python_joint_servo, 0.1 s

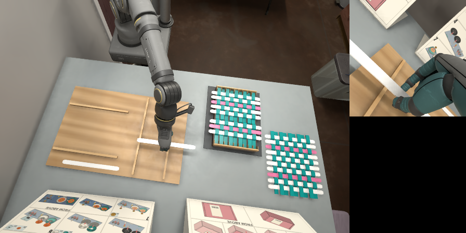R joints -34 41 -9 68 -19 40 42, 609 243 77, 0 0 -100, 100 -4 0, 5, tips 13 27 105, 13 52 106, 6 37 61. Torso joints 476. Base. Camera 717 257 690, -33 1 -94, -10 99 5
arm.servo_j([-0.585, 0.714, -0.158, 1.194, -0.332, 0.696, 0.733])
arm.gripper.move(0.005)
arm.move_thumb(0.013, 0.027, 0.105)
arm.move_index(0.013, 0.052, 0.106)
arm.move_middle(0.006, 0.037, 0.061)
torso.move(0.476)
base.move(0.000, 0.000, 0.000)

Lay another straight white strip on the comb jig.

arm.servo_j([-0.702, 0.690, -0.192, 1.241, -0.374, 0.714, 0.850])
arm.gripper.move(0.002)
arm.move_thumb(0.012, 0.029, 0.104)
arm.move_index(0.013, 0.051, 0.105)
